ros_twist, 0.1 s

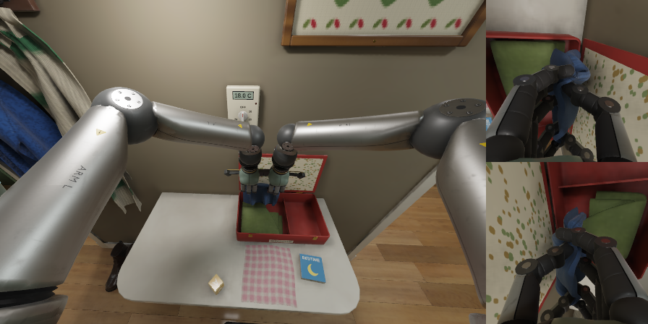R 623 -110 180, 26 0 -97, -97 0 -26, 0, tips 0 0 140, 23 -5 140, 0 17 148, -23 6 145. L 622 1 180, 26 0 -97, 97 -1 26, 0, tips 0 2 140, 23 0 142, 0 -16 147, -23 -7 145. Base. Camera 142 3 717, 77 4 -64, 5 -100 0

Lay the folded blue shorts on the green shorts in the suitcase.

right_twist: {linear: {x: -0.003, y: -0.004, z: -0.019}, angular: {x: 0.01, y: -0.08, z: 0.00}}
right_gripper: {position: 0.000}
right_thumb: {thumb_x: 0.000, thumb_y: 0.000, thumb_z: 0.000}
right_index: {index_x: 0.000, index_y: 0.000, index_z: 0.000}
right_middle: {middle_x: 0.000, middle_y: 0.000, middle_z: 0.000}
right_ring: {ring_x: 0.000, ring_y: 0.000, ring_z: 0.000}
left_twist: {linear: {x: -0.004, y: -0.001, z: -0.018}, angular: {x: 0.00, y: -0.08, z: 0.04}}
left_gripper: {position: 0.000}
left_thumb: {thumb_x: 0.000, thumb_y: 0.000, thumb_z: 0.000}
left_index: {index_x: 0.000, index_y: 0.000, index_z: 0.000}
left_middle: {middle_x: 0.000, middle_y: 0.000, middle_z: 0.000}
left_ring: {ring_x: 0.000, ring_y: 0.000, ring_z: 0.000}
cmd_vel: {linear: {x: 0.000, y: 0.000}, angular: {z: 0.00}}
